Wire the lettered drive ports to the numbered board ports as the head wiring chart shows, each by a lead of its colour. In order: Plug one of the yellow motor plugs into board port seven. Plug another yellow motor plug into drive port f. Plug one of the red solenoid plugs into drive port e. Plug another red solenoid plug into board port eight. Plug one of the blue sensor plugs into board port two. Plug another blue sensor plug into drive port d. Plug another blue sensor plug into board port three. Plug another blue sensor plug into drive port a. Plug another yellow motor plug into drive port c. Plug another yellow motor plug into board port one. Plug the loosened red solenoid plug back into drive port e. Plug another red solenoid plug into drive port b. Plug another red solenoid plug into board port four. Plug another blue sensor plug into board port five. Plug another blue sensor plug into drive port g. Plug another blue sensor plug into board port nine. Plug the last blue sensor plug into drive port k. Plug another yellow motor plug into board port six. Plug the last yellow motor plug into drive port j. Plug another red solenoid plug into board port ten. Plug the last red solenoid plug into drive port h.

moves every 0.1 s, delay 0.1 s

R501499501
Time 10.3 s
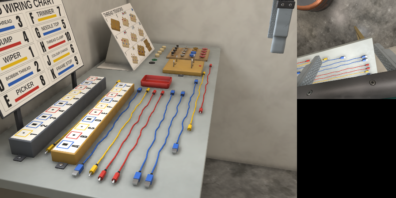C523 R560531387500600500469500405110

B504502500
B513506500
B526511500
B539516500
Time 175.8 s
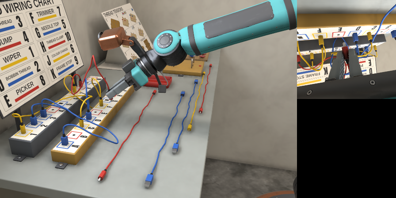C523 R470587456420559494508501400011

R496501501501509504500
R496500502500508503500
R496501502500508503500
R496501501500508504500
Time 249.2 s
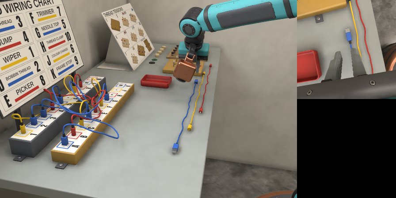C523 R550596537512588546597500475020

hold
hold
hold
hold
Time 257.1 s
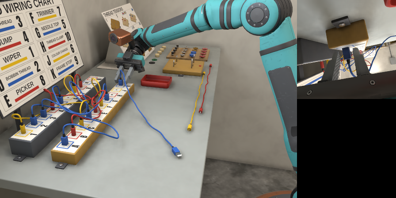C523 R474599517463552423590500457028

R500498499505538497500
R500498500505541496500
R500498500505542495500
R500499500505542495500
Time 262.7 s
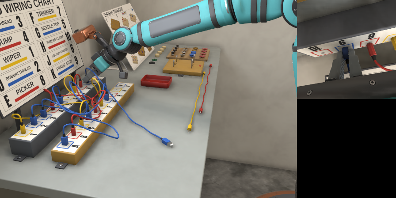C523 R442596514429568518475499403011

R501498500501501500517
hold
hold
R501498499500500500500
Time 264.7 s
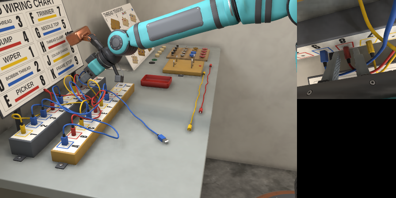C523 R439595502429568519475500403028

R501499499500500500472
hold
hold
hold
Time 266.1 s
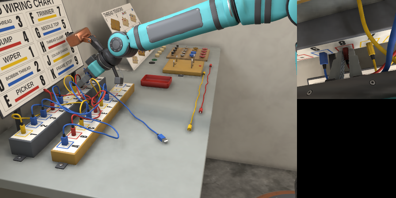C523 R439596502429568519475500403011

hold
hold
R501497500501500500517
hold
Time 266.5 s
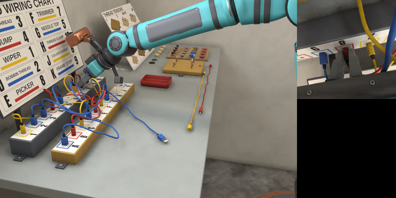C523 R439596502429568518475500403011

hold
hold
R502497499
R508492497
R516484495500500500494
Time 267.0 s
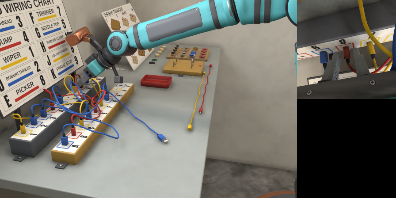C523 R439595502429568519475500403028

R527473493
R536463491
R546455488499501499500
R553449485499503497500
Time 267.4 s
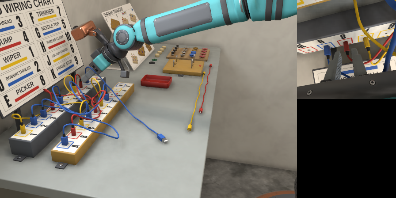C523 R446588500429568519475500403022

R557447481497507492500
R559448476495512486500
R559455469492518479500
R559465462489522473500
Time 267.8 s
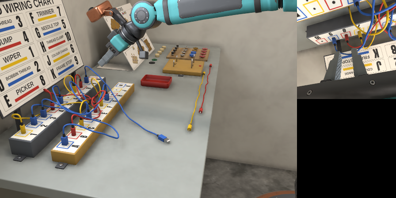C523 R466570493438576521466499406022

R556479456486524470500
R552494451483525469500
R548508446480524469500
R544520444477522469500
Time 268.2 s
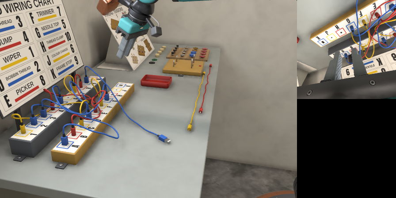C523 R484564478472594519442499419022

R541531443474521470500
R537540443472520471500
R534548444471518473500
R531552447470517476500
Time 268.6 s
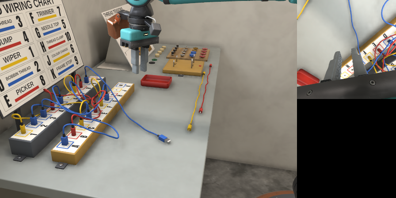C523 R497574459505600492423499436022

R526553454473514480500
R521549463478511485500
R515540472485507490500
R511530480491504494500
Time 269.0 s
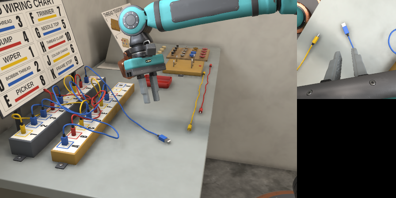C523 R505590445521591464415500448022

R506518488
R503509495
hold
hold
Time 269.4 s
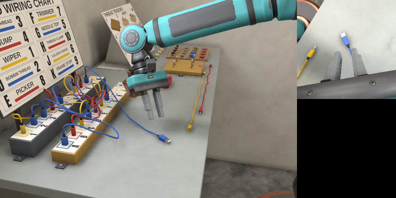C523 R507598440525587457413500451022

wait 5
R501499501
hold
hold
hold
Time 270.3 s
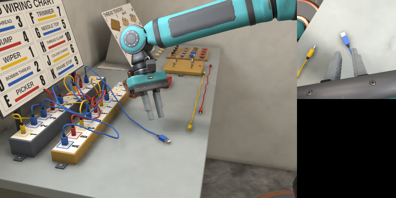C523 R507598440525587457413500451022

R503504496500498500500
R505509491500496500500
R508513486500491500500
R510514484500488500500
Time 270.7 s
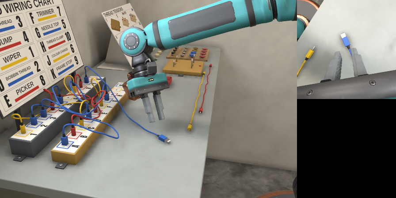C523 R509601438526587458415500447022

R511514484500485500500
R511515485500486500500
R509517489500490500500
R506517494500494500500
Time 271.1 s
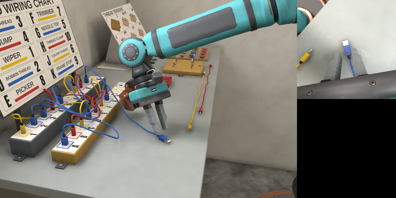C523 R512606433533587462424500435022

R503515497
R501511499
R501506500
hold
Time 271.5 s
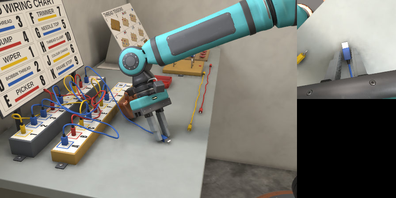C523 R512610432534587463426500433022

R501504500500500501478
hold
hold
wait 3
R500504499500500500510
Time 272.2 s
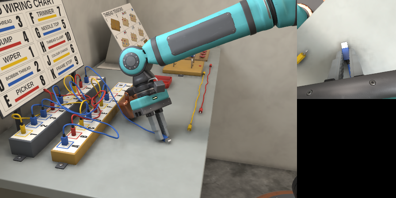C523 R512610432534587463426500433013

R500504499500500500507
hold
hold
R501504501
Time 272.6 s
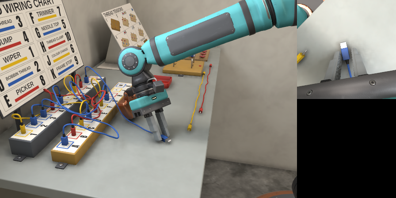C523 R512610432534586463426500433021

R500504503
R499504503500500501479
hold
R499504502
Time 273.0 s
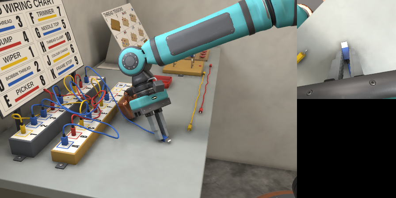C523 R512610432534586462426500433013

hold
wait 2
R500494502
R500483504502498502500
R501469510505492505500
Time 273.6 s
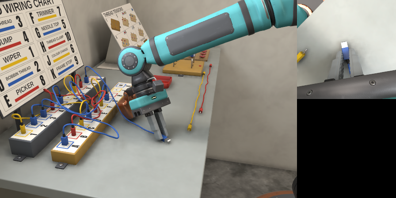C523 R512610433534586462426500433013

R502460518509484509500
R500459528511476514500
R497463535513471518500
R493468540512468521500
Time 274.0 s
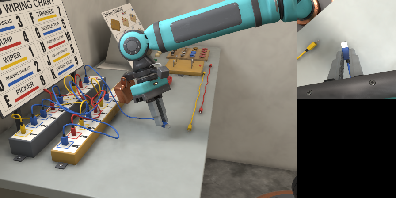C523 R511599438531592474437499422013

R490473543511466523500
R487478546509465525500
R484482547507465526500
R482484547504465526500
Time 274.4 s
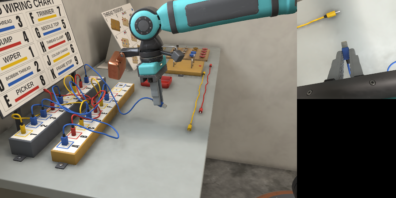C523 R508589454508600496477498403013

R479487548501465526500
R477489549498466526500
R475492550496466527500
R474494551493466526500
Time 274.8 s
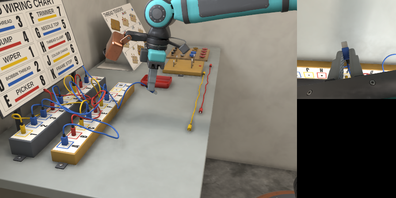C523 R501585470480598495518498402013

R473495552490466525500
R471498552488466523500
R471500552486466522500
R470502551483466521500
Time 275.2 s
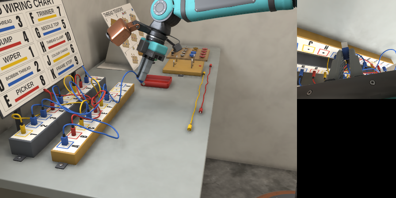C523 R492584487460587472556499417013

R471504551481466519500
R471507549479466516500
R473511547479467513500
R476514542480471510500
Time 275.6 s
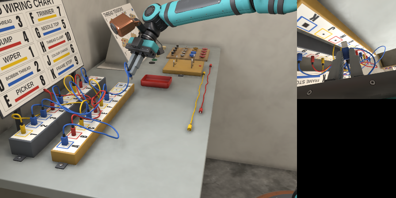C523 R483585502459572443581500441013

R481517535482475507500
R487518524486481505500
R492518515491487503500
R496513507495493501500
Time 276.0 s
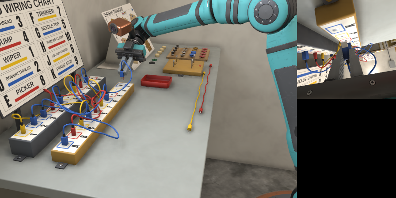C523 R476591516475552419595500470013

hold
hold
hold
hold
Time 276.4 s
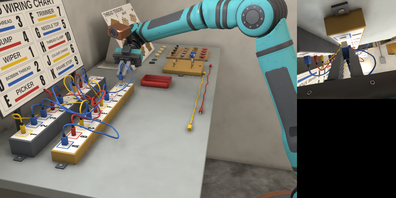C523 R475594518478550416597499474013

hold
hold
R500498498
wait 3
R501501498
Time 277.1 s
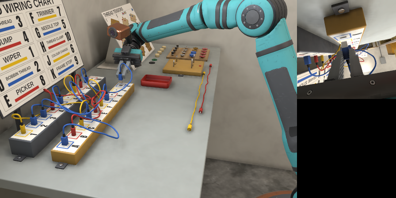C523 R475594517478550416597499474013

R500503498500500501500
R500505498
R500506499
R501507499
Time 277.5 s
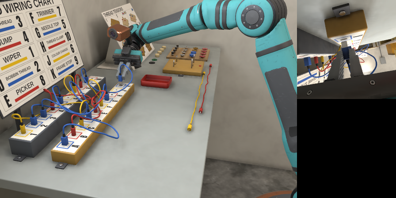C523 R475596517478550416597500474013

R501508499
R501508499
R500509499
R500510499
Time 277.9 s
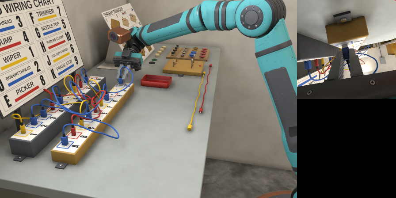C523 R475598517477549416597500474013

R500510499
hold
hold
R500501498
R500498498
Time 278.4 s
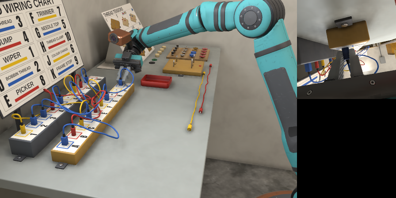C523 R475600517477549416597500474013

R500497498
hold
hold
R500497499500500501515
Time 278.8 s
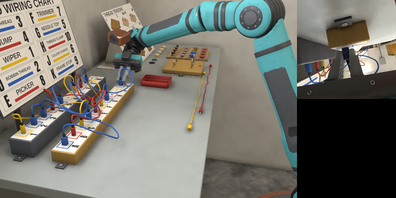C523 R475599517478550416597500474013

hold
hold
R501498499
R502495503
R504489509
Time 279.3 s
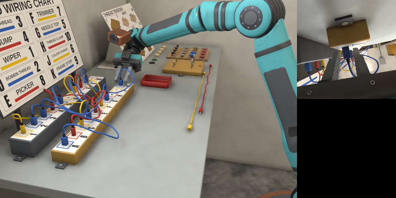C523 R475599517478549416597500474028

R508481519502500499491
R513475529505500498500
R523472538512500497500
R535472546520500496500
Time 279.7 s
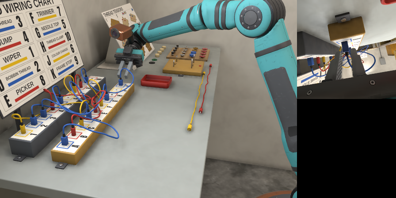C523 R477594523478551417597500474019

R549475549527500494500
R560481548534500491500
R569488545538500490500
R574493540540500489500
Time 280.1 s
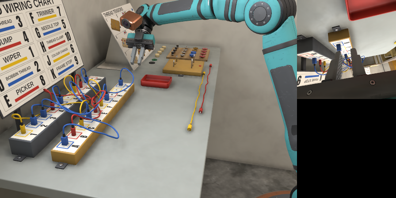C523 R491587538482573434597501474019

R579498536541500489500
R580502533541500489500
R582506530541499489500
R582509527540499490500
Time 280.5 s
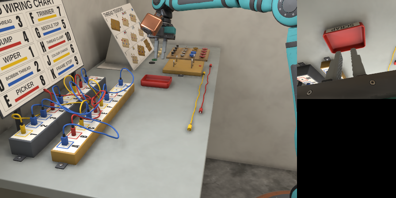C523 R520586552494597479596500474019

R581512524539499490500
R579515522537500490500
R572516520534500491500
R563517517529500492500
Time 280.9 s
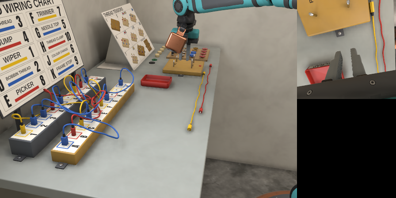C523 R547591561506597522597500474019

R550517514523499494500
R537516511517499496500
R524512508511500497500
R513507504
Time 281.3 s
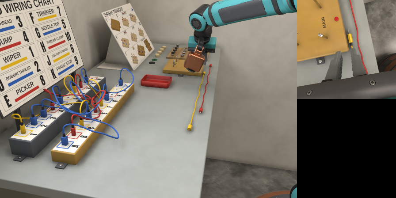C523 R563596566512588545597500474019

R505503500502500499500
hold
hold
hold
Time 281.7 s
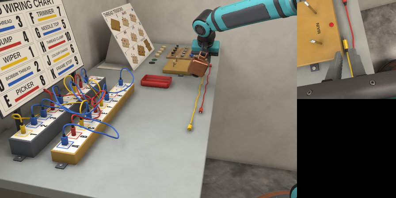C523 R565598567513587548597500474019

R501504504
R502510509
R502517514
R503520514
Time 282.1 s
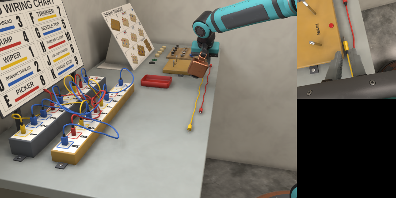C523 R565601569513587548597500474019

R502521512
R502520508
R502518505
R501521505500500500482
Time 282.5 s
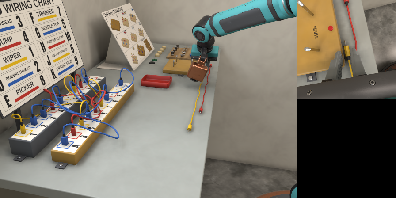C523 R565604572513587549597500474018

R501522505
hold
hold
hold
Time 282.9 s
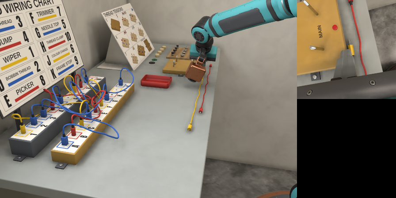C523 R563604572510586550597503475000

hold
R510522503497500497521
hold
R510522503
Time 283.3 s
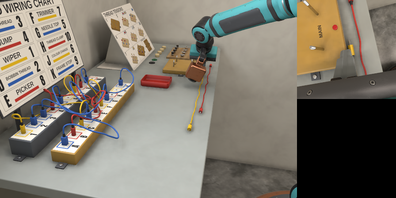C523 R565605572511586549597503475017

R496500503500500501500
hold
R496500503501500500489
hold
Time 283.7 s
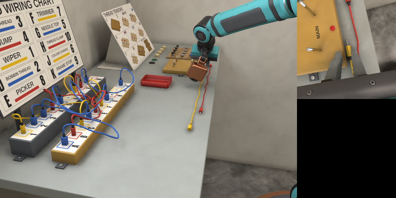C523 R564605572510586549597503475019

hold
R502493493500503500515
R500485486500507500500
R496477474500514500500
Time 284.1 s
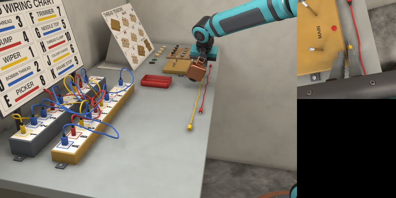C523 R564603571511586549596503472021

R493474463500522500500
R490476455500530499500
R489479449500536499500
R489482446500540499500
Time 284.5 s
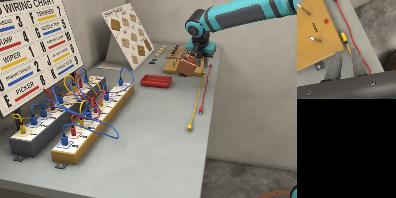C523 R560596558526586544583503445021

R489484444500541500500
R489487444499542500500
R489489445499542500500
R489491446499543500500
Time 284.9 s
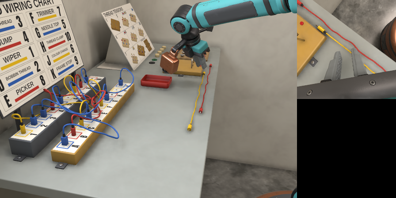C523 R557592542541586529554503416021

R489492446499543499500
R489493445499543499500
R488495445498543500500
R488496445498543500500
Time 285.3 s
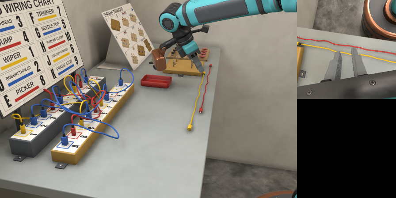C523 R552589522551586503501503400021

R489497446499543500500
R489498447499543500500
R489499446499542501500
R489500446499542501500
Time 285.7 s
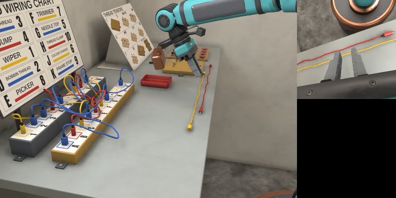C523 R548589504545586478453502412021

R489501446499543501500
R488502446499543501500
R488503446499543501500
R488504446499543501500
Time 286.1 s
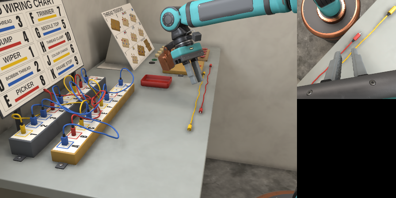C523 R544590487529587460417502444021

R488505446499543501500
R488507446499542501500
R489509447499541502500
R490510451499537502500
